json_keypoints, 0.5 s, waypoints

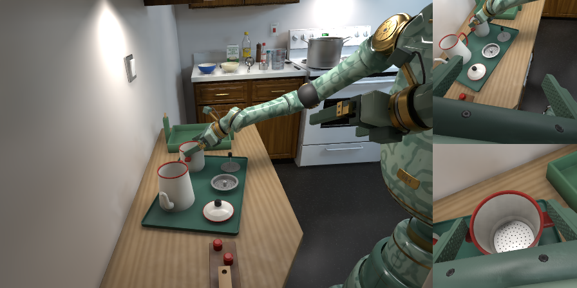R 636 -456 901, 80 -27 -54, -32 -95 0, 110. L 339 -7 1139, 27 -82 -50, -93 -8 -36, 110. Base. Camera 637 428 1350, -10 -89 -45, -99 13 -5
{"right": {"points": [539.8, -423.9, 965.7, 656.4, -394.5, 901.0, 615.0, -517.7, 901.0]}, "left": {"points": [306.8, 91.3, 1199.8, 278.3, -12.8, 1116.3, 399.2, -2.0, 1162.7]}, "base": [0.0, 0.0, 0.000]}

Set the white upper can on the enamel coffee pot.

{"right": {"points": [542.0, -424.9, 962.2, 652.0, -413.7, 897.5, 623.3, -499.0, 896.6]}, "left": {"points": [306.8, 91.6, 1199.7, 278.2, -12.5, 1116.2, 399.2, -1.7, 1162.5]}, "base": [-0.4, 0.4, 0.000]}
